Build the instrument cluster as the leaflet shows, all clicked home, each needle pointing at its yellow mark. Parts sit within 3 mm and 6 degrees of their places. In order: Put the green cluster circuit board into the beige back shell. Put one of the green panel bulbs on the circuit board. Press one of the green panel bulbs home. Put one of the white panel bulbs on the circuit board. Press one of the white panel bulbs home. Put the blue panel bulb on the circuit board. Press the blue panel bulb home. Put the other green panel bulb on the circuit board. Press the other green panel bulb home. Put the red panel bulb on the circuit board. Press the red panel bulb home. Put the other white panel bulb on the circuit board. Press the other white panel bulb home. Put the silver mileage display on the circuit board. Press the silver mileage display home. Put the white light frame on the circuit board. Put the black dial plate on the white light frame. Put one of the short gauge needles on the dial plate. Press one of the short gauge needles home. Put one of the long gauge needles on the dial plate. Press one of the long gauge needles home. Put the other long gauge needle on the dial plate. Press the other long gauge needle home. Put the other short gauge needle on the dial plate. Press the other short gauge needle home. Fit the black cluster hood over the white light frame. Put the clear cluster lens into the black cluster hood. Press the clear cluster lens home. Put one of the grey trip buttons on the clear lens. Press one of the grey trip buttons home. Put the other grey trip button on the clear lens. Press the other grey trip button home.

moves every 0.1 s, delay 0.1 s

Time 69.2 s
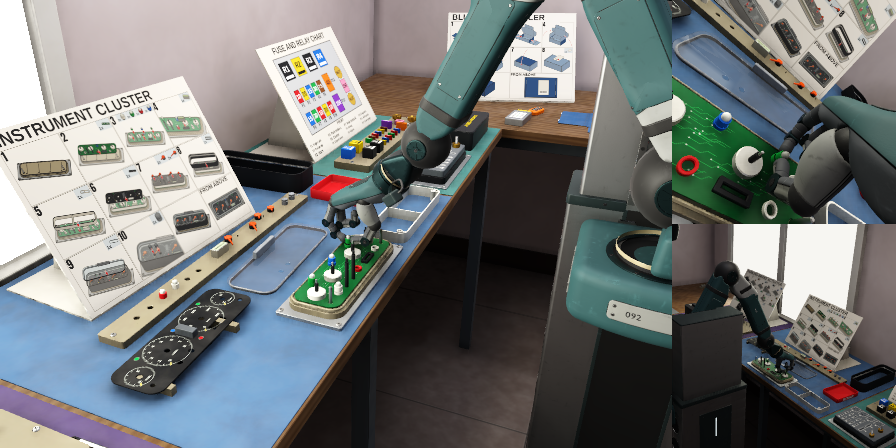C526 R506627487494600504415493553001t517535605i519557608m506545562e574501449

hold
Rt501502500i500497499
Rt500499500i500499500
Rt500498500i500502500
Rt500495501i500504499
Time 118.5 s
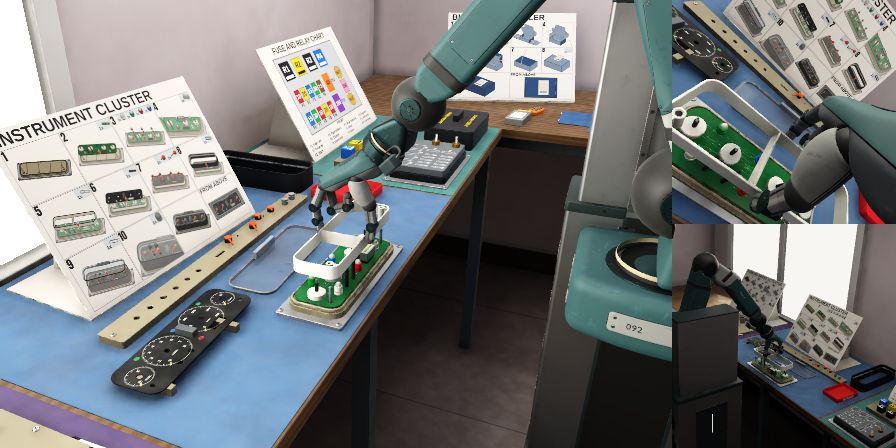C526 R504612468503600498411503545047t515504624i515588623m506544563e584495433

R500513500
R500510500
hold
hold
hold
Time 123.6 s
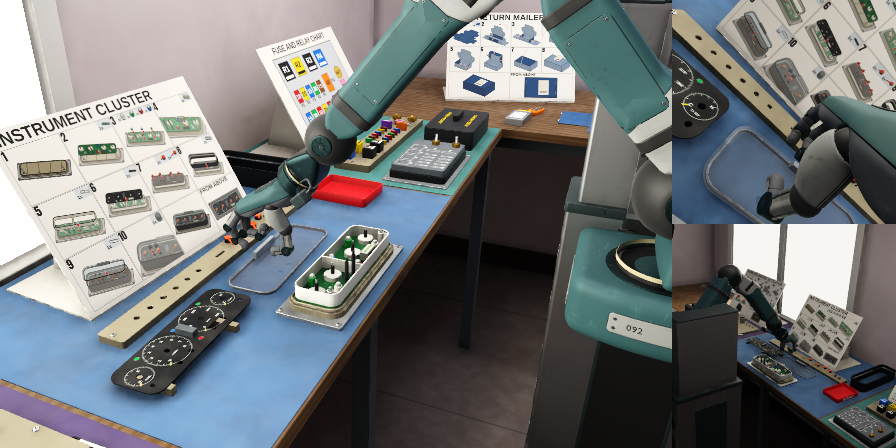C526 R468622469497600501408496538025t516519607i516574607m506543574e555509436

B552500500
B559500500
B562500500
B561500500
B556500500
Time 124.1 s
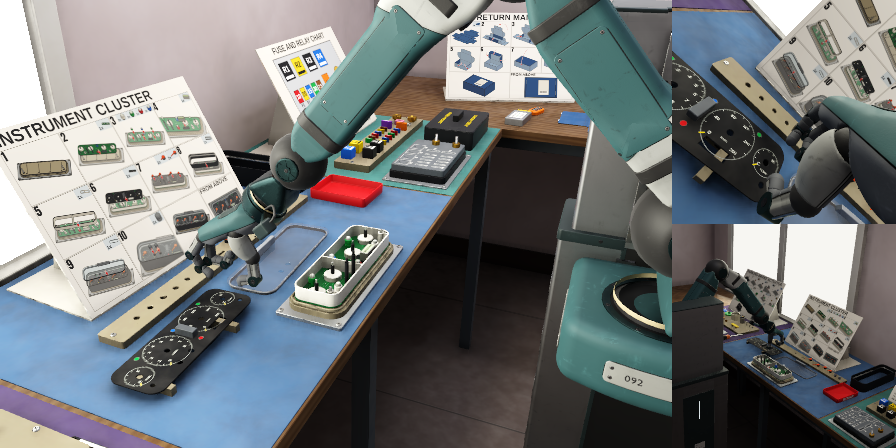C526 R456623443497600501407496538025t516519607i516574607m506543574e543509409

B548500500
B535500500
B521500500
hold
hold
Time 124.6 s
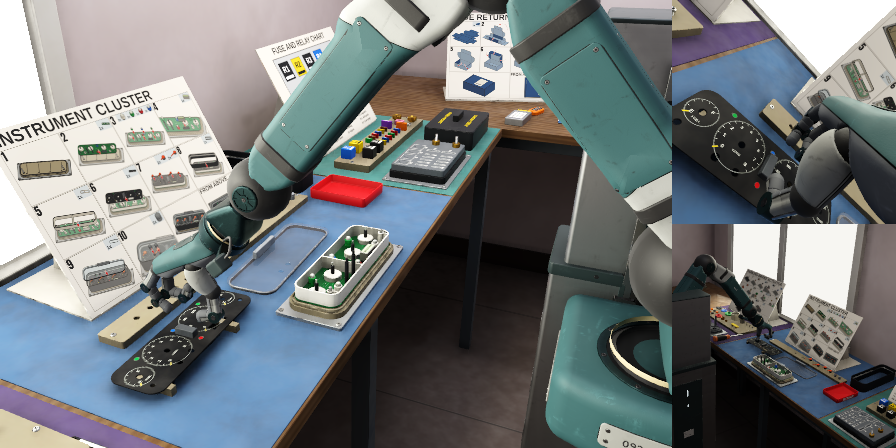C526 R448623425497600501407496538025t516519607i516574607m506543574e536509394

hold
hold
R501508501
R501516503
R501519502
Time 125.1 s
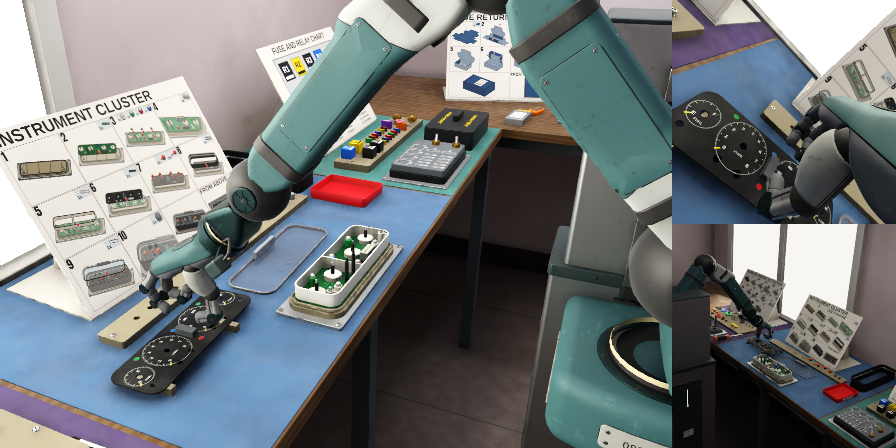C526 R449625426497600501408497538025t516519607i516574607m506543574e534510395

R500515501
R501509500
hold
hold
hold
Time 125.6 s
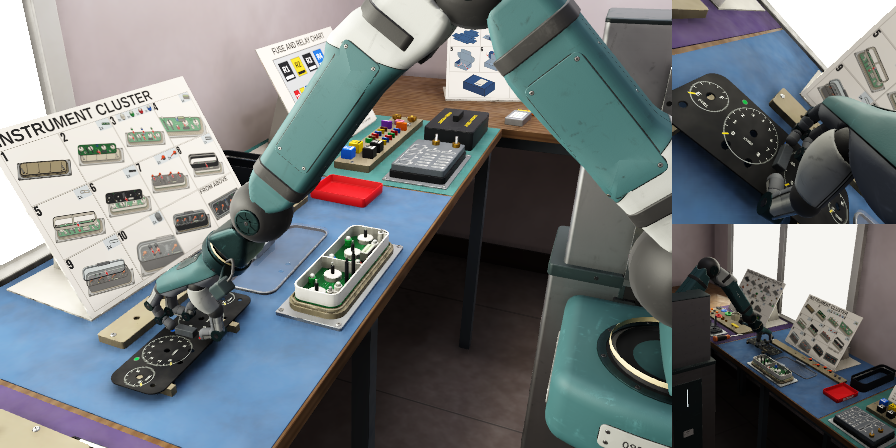C526 R449630427497600501408496538025t516519607i516574607m506543574e532512396

Rt501505500i501495500
hold
hold
Ri500495500
Rt500502500i500495500
Rt500502500
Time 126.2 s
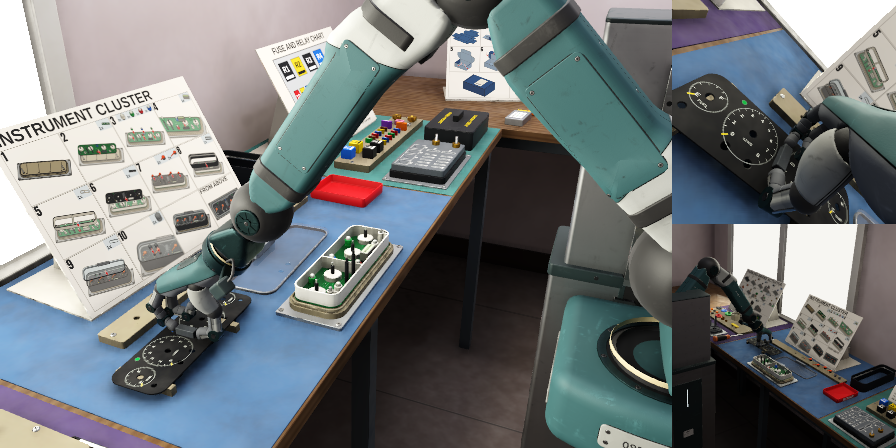C526 R449630427497600501408496538017t517524607i517568607m506543574e532512396

Rt500499500i500499500
Rt500503498i501497498m500500498
Rt500506497i501494497m500500497
Rt500508497i501493497m500500497
R500494500t500508498i501491497m500500497
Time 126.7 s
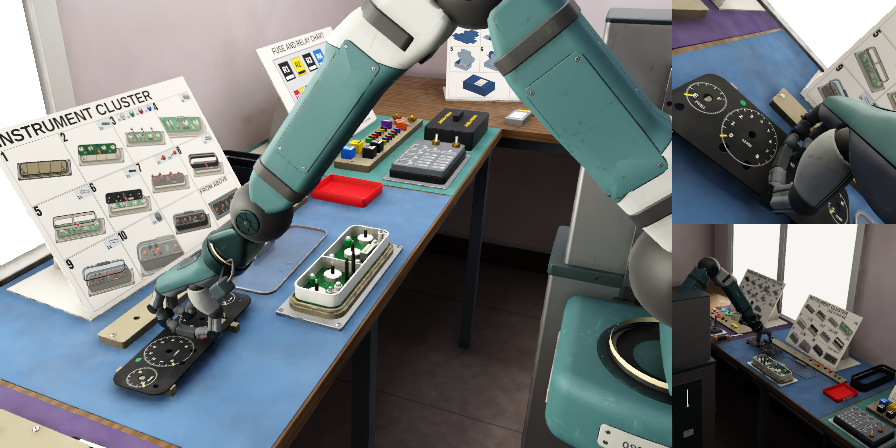C526 R449630427497600501408496538015t517525606i517566607m506543572e532512396

R500485500m500500497
R501472500t501508497m500500497
R504459499m500500497
R515456496
R530464491500501500500m500500497
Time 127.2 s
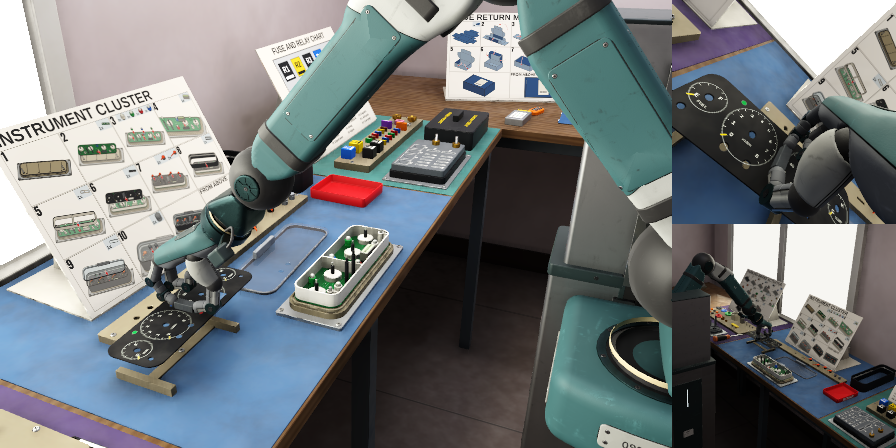C526 R452615426497600502408496538014t518526607i517566608m506544568e542504392

R542477488
R549489486500502499500m500500497
R549498486
R545503487
R534507490500501499500t500508497m500501498
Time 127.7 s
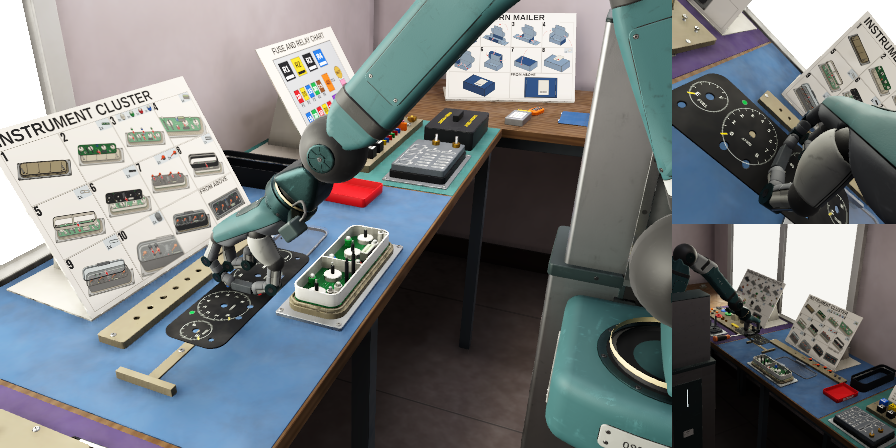C526 R475609419496600502408496540014t518526607i517566608m506544564e561495385

R521511495
R510510498
R504505499
hold
R500500500
